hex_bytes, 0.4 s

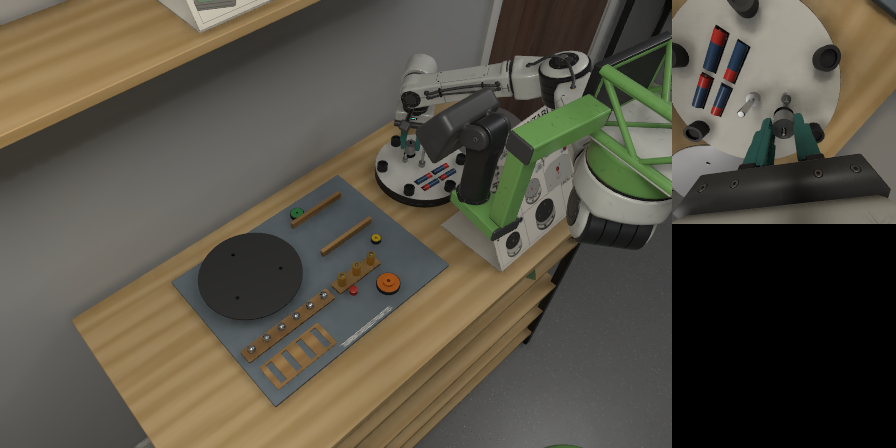R 189 1051 1141, 0 100 0, -98 0 20, 29. Base. Camera 1120, -1 77 63, 100 1 0

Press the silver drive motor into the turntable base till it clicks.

7FB8077F7800800800FEC800800800
